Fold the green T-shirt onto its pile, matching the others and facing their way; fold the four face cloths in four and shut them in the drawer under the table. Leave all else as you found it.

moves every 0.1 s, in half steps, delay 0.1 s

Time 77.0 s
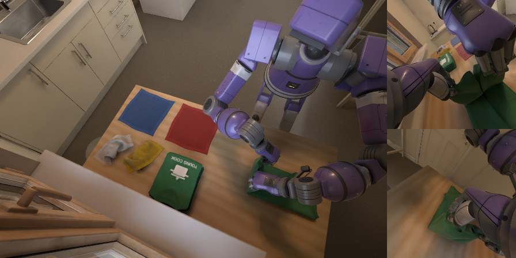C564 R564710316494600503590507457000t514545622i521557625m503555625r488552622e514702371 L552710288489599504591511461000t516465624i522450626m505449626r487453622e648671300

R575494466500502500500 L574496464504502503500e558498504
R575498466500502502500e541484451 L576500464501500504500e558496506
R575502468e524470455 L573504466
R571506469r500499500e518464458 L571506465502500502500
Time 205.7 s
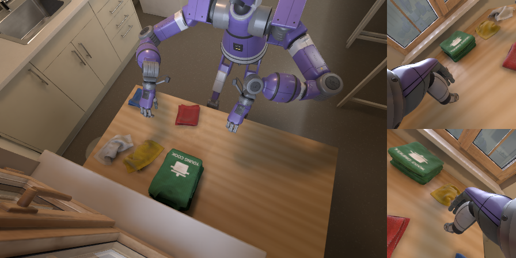C564 R435716383500600500459500409034t515522624i521572625m504572625r487572622e431683477 L533714358500600500556500583030t515476624i521431626m504431625r488430621e624673374

B501528499
B500526499
B500525500
B500522500
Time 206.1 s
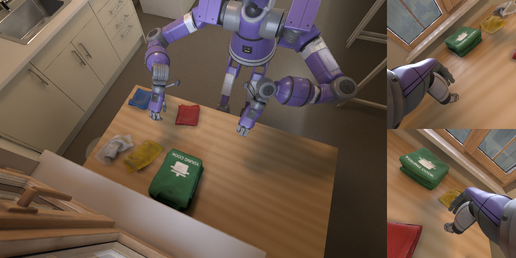C564 R445716378500600500459500409034t515522624i521572625m504572625r487572622e442683472 L544714353500600500556500583030t515476624i521431626m504431625r488430621e635673369

B501519500
B501516500
B501514500
B500511500
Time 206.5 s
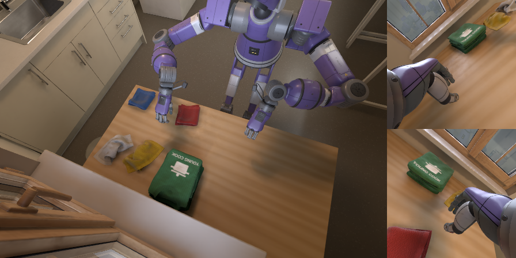C564 R453716374500600500459500409034t515522624i521572625m504572625r487572622e449683469 L551714350500600500556500583030t515476624i521431626m504431625r488430621e641673366

B500509500
B500506500
hold
hold
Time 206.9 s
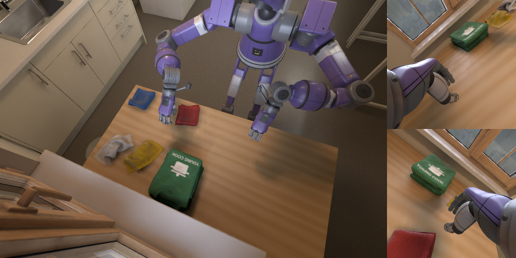C564 R456716373500600500459500409034t515522624i521572625m504572625r487572622e451683468 L554714348500600500556500583030t515476624i521431626m504431625r488430621e644673364

hold
hold
hold
R487512478500510500500
